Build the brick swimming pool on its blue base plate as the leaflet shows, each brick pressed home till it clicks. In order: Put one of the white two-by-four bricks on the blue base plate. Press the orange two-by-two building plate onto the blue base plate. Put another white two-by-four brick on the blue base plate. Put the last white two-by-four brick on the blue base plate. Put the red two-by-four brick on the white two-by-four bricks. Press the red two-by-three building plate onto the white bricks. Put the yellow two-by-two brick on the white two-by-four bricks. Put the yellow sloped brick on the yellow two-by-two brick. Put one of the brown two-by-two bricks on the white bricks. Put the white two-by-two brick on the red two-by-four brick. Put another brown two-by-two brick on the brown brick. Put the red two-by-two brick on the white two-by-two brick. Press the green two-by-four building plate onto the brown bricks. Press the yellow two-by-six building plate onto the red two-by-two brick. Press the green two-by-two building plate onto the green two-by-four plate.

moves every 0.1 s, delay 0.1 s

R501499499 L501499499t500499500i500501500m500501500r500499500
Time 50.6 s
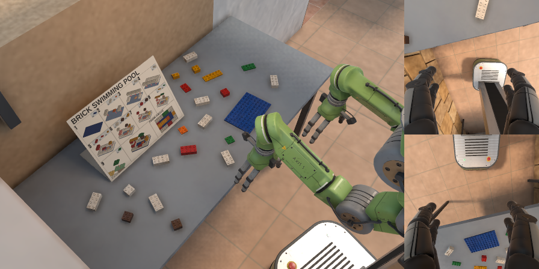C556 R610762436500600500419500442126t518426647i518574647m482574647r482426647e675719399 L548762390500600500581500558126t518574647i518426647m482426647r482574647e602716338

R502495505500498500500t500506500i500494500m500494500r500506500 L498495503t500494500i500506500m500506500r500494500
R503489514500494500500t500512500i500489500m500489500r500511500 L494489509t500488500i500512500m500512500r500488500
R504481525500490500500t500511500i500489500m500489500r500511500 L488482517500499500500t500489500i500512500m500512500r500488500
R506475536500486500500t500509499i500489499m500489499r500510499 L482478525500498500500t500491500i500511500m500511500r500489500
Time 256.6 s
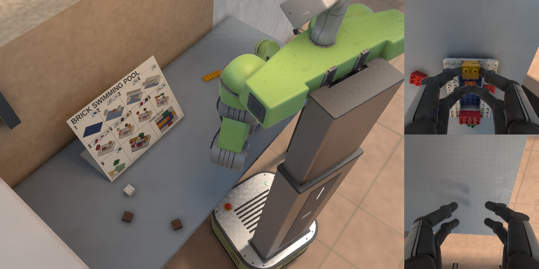C556 R622795557500600500558500582050t519467647i518533647m482533647r482467646e615749482 L563796504500600500581500442024t519518646i518477646m482495642r482505642e537746432

L499509498
L499509498
L499508498
L499508498
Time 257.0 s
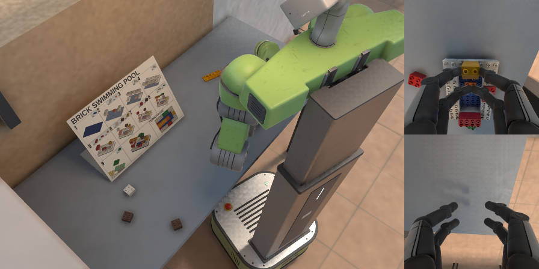C556 R622795556500600500558500582050t519467647i518533647m482533647r482467646e615749482 L563797504500600501581500442024t519518646i518477646m482495642r482505642e537746432

Li500548471m500532477r500468477
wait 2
L499503498
L500499498t500474488i500539481m500525484r500475484
L500499498t500491497i500515496m500509496r500491496
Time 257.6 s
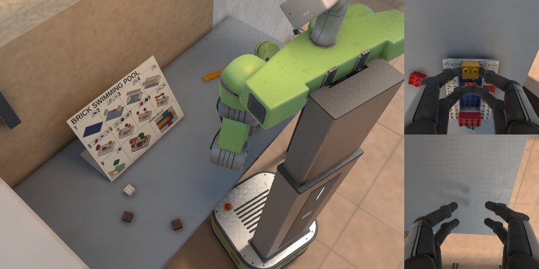C556 R623795557500600500558500582050t519467647i518533647m482533647r482467646e615749482 L563797503500600501581500442024t519518646i518477646m482495642r482505642e537746432

Lt500501500i500500501m500500501r500500501
Lt500501500i500499500m500499500r500501500
Lt500501499i500499499m500499499r500501499
L499500499t500501499i500499499m500499499r500501499
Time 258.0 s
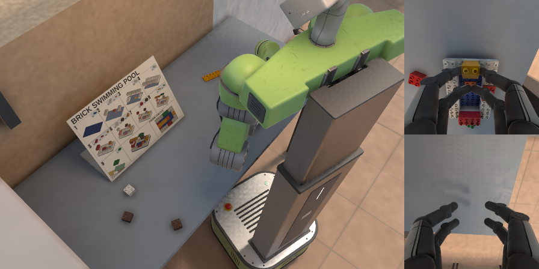C556 R623795557500600500558500582050t519467647i518533647m482533647r482467646e615749482 L563797503500600500581500442029t519520647i518475647m482493643r482507643e537746432

Lt500505500i500496500m500493501r500507501
Lt500509500i500492500m500484503r500516503
Li500494500m500483503r500517503
Lt500503500i500498500m500487502r500513502
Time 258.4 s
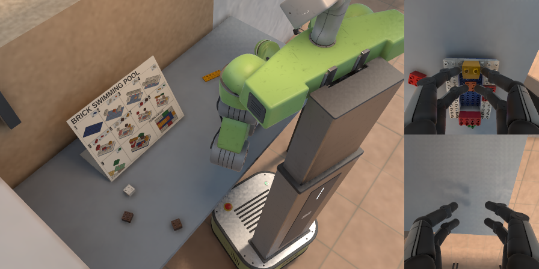C556 R622795557500600500558500582050t519467647i518533647m482533647r482467646e615749482 L563797503500600500581500442043t519528646i518469647m482481645r482519645e537746432

Li500502500m500492501r500508501
Li500504500m500496501
hold
hold
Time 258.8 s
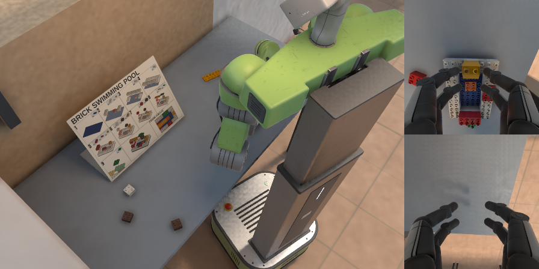C556 R622795557500600500558500582050t519467647i518533647m482533647r482467646e615749482 L563797503500600500581500442040t519528646i518472647m482473646r482527646e537746432

Re500499500 L500493498e501504501
L500486498e501503503
L500481499e501498504
Re500499500 L498479502500501500500t500503500i500497500m500497500r500504500e502497507
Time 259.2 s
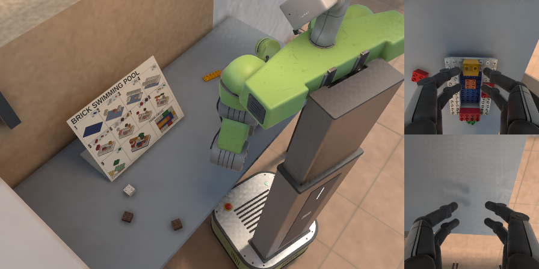C556 R622795557500600500558500582050t519467647i518533647m482533647r482467646e615749482 L563792503500600500581500442040t519528646i518472647m482473647r482527646e537746433

L485483517500507500500
L471488533500514500500m500497500
L465492542500518500500
L463496544500519500500
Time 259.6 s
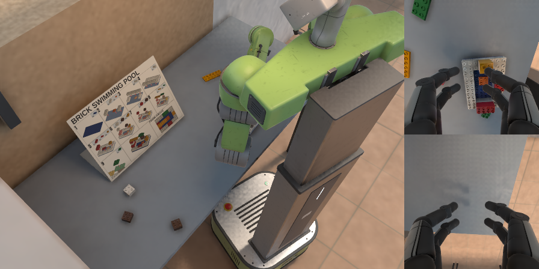C556 R623795557500600500558500582050t519467647i518533647m482533647r482467646e615749482 L553786516500600499570499428045t519531646i518470647m482470647r482531646e537744444

L458500540501520500500
L454502530501521500500
L449504509501522501500
L447506488502522501500e482508487
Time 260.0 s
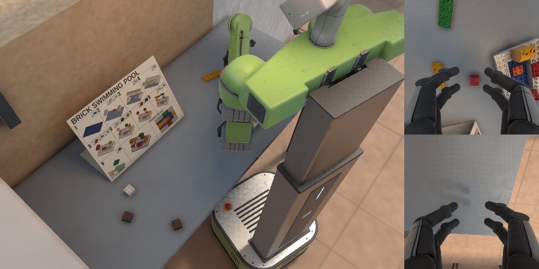C556 R623795557500600500558500582050t519467647i518533647m482533647r482467646e615749482 L533787529500600499544499410045t519531646i518469647m482470647r482531646e531745455

L449509473502520500500e483510474
L452510468501518500500e486510472
L459512471500516501500
L466513477499513501500
